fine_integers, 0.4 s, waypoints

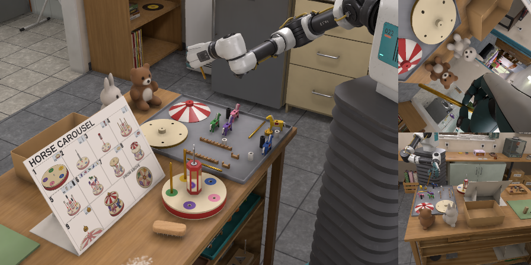R 336 -620 1089, -30 -92 -27, 91 -18 -38, 0, tips 17 35 107, 19 53 108, 7 44 66, -10 41 59, -22 41 53. Base. Camera 1156 888 1860, -41 -74 -54, -87 49 0
33629,-62049,108919,14588,16000,-15023,0,1739,3548,10665,1927,5347,10765,655,4447,6551,-958,4132,5859,-2176,4111,5303,0,0,0

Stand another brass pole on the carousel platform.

33575,-62063,108998,14547,15963,-15064,0,1739,3822,10538,1988,4977,10551,656,4449,6542,-970,4079,5932,-2127,4029,5366,629,1660,1198
